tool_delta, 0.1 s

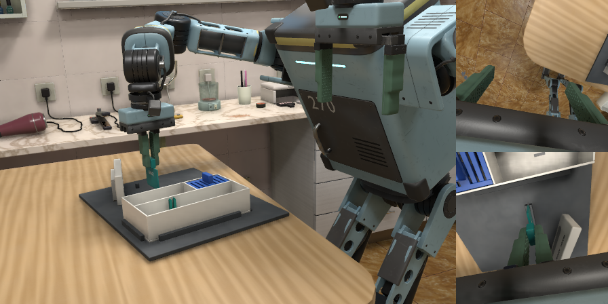R -185 308 1045, -1 100 0, -82 0 -57, 10. L 164 118 652, 0 100 0, -51 0 86, 110. Base. Camera 1252, -1 27 96, 100 4 0

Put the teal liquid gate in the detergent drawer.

R530504464500500501490 L500500500 B500500500
